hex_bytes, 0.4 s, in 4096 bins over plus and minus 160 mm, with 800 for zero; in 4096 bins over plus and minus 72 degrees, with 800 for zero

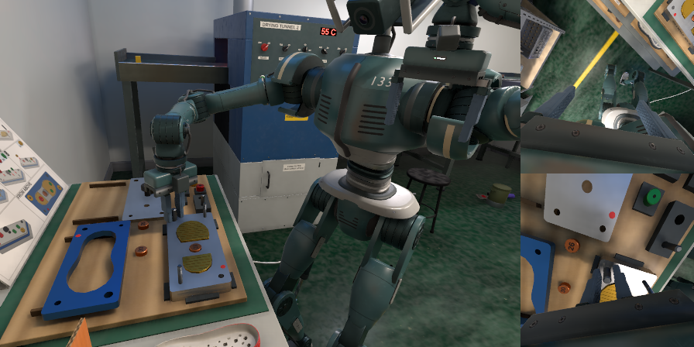R -182 389 619, 0 100 0, 65 0 76, 22. L 289 111 501, 0 100 0, -70 0 71, 110. Base. Camera 444, 3 40 92, 100 -6 0

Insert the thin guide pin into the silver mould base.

80A83A625800800800C67800800800800800800000800800800
